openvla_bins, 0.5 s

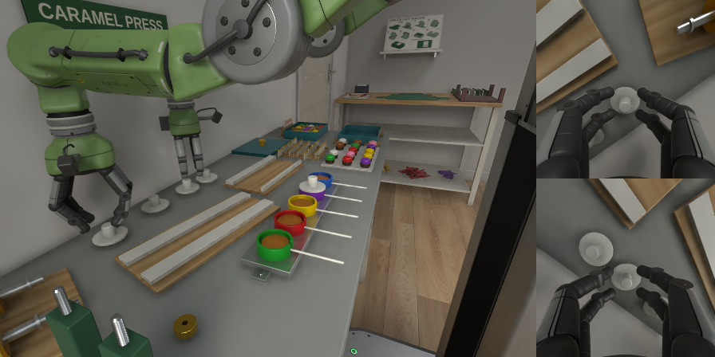R -194 -24 695, 3 92 39, 34 35 -87, 31, tips 18 -24 146, 18 23 147, -18 23 147, -18 -23 147. L -291 68 483, 3 92 39, -94 16 -31, 31, tips 18 23 147, 18 -24 146, -18 -23 147, -18 23 147. Base. Camera 298, -3 -92 -39

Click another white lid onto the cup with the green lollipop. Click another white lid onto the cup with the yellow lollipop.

130 151 139 128 128 128 34 128 135 128 128 123 128 128 123 128 128 132 128 129 150 138 128 128 128 39 128 123 128 128 133 128 128 133 128 128 122 128 128 128 128
